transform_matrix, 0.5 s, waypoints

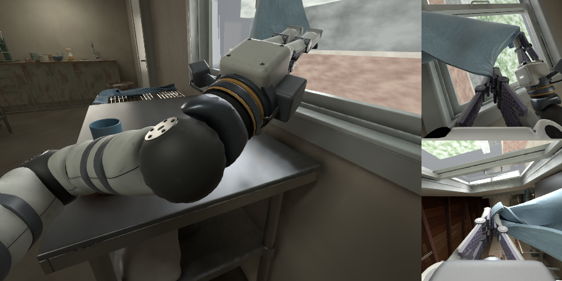R 572 47 434, 83 54 13, 2 21 -98, 3. L 466 27 288, 86 -33 38, -42 -4 91, 3. Head 21 25. Camera 143 33 284, 85 32 -43, 35 -94 0
right matrix: 0.559 0.017 0.829 0.572 -0.813 0.206 0.544 0.047 -0.162 -0.978 0.129 0.434; gripper: 0.003
left matrix: 0.289 -0.417 0.862 0.466 0.942 -0.035 -0.333 0.027 0.169 0.908 0.383 0.288; gripper: 0.003
head: 0.360 0.441

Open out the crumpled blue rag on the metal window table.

right matrix: 0.597 -0.020 0.802 0.558 -0.797 0.095 0.596 0.010 -0.089 -0.995 0.041 0.413; gripper: 0.000
left matrix: 0.569 -0.158 0.807 0.432 0.817 -0.001 -0.576 0.065 0.092 0.987 0.128 0.303; gripper: 0.000
